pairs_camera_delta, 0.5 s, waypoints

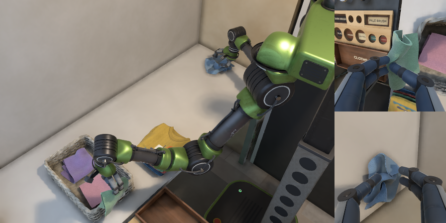R 302 -302 1872, -47 22 85, -55 -83 -9, 33, tips 0 -26 146, 12 24 147, -12 24 147. L -194 285 1166, 23 82 52, -69 -24 69, 0, tips 0 7 141, 12 -9 145, -12 -9 145. Base. Camera 2050, 1 -70 -72

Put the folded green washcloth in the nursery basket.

R: position x=+0 y=+0 z=+0 grip=+1 thumb thumb_x=+0 thumb_y=+0 thumb_z=+0 index index_x=+0 index_y=+0 index_z=+0 middle middle_x=+0 middle_y=+0 middle_z=+0 | L: position x=+12 y=+45 z=+29 rotation rx=-4.1 ry=+3.1 rz=-3.2 thumb thumb_x=+0 thumb_y=-22 thumb_z=-13 index index_x=+0 index_y=+20 index_z=-10 middle middle_x=+0 middle_y=+20 middle_z=-10 | base forward=+0 left=+0 turn_left=+0.0
